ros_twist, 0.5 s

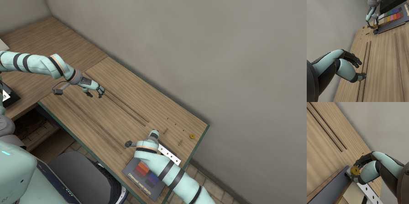R 435 -129 921, 0 0 -100, 99 16 0, 22, tips 12 22 104, 20 57 105, 5 57 105. L 402 199 1021, 0 0 -100, -71 71 0, 25, tips 13 -21 104, 20 -58 105, 5 -58 105. Base. Camera 242 -193 1599, 47 24 -85, 61 -79 11

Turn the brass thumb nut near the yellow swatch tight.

right_twist: {linear: {x: -0.001, y: 0.000, z: -0.002}, angular: {x: 0.00, y: 0.02, z: 1.56}}
right_gripper: {position: 0.029}
right_thumb: {thumb_x: 0.001, thumb_y: -0.006, thumb_z: 0.000}
right_index: {index_x: 0.000, index_y: 0.006, index_z: 0.000}
right_middle: {middle_x: 0.000, middle_y: 0.007, middle_z: 0.000}
left_twist: {linear: {x: -0.001, y: 0.000, z: 0.000}, angular: {x: 0.00, y: 0.00, z: 0.00}}
left_gripper: {position: 0.025}
left_thumb: {thumb_x: 0.000, thumb_y: 0.000, thumb_z: 0.000}
left_index: {index_x: 0.000, index_y: 0.000, index_z: 0.000}
left_middle: {middle_x: 0.000, middle_y: 0.000, middle_z: 0.000}
cmd_vel: {linear: {x: 0.000, y: 0.000}, angular: {z: 0.000}}
